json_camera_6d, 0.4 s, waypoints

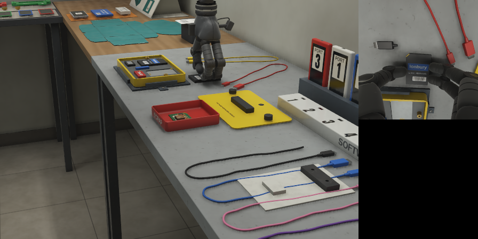R 74 -126 1424, 0 93 37, 32 35 -88, 46, tips 0 -36 161, 15 33 160, -15 32 161. Base. Camera 1278, -1 -93 -37
{"arm": {"position": [0.074, -0.126, 1.424], "rotation": [0.948, -0.117, 0.296, 0.318, 0.350, -0.881], "gripper": 0.046, "thumb": [0.000, -0.036, 0.161], "index": [0.015, 0.033, 0.160], "middle": [-0.015, 0.032, 0.161]}, "base": [0.000, 0.000, 0.000]}

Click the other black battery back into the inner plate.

{"arm": {"position": [0.071, -0.149, 1.415], "rotation": [0.948, -0.116, 0.296, 0.318, 0.349, -0.882], "gripper": 0.031, "thumb": [0.000, -0.020, 0.154], "index": [0.015, 0.020, 0.155], "middle": [-0.015, 0.019, 0.156]}, "base": [0.000, 0.000, 0.000]}
